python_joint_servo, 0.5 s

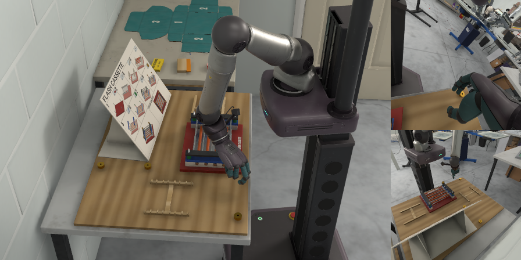R joints -38 57 -23 126 -100 -55 -6, 256 155 108, 0 -1 -100, -63 77 -1, 37, tips 15 21 124, 24 73 125, 7 73 125, -10 41 66, -21 39 59. Torso joints 800. Base. Camera 482 1424 1345, -6 -77 -63, -100 9 -1
arm.servo_j([-0.664, 0.992, -0.403, 2.191, -1.752, -0.967, -0.099])
arm.gripper.move(0.037)
arm.move_thumb(0.015, 0.021, 0.124)
arm.move_index(0.024, 0.073, 0.125)
arm.move_middle(0.007, 0.073, 0.125)
arm.move_ring(-0.010, 0.041, 0.066)
arm.move_little(-0.021, 0.039, 0.059)
torso.move(0.800)
base.move(0.000, 0.000, 0.000)

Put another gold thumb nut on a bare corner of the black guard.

arm.servo_j([-0.803, 1.074, -0.272, 2.035, -1.566, -0.882, 0.076])
arm.move_index(0.024, 0.073, 0.126)
arm.move_ring(-0.010, 0.041, 0.065)
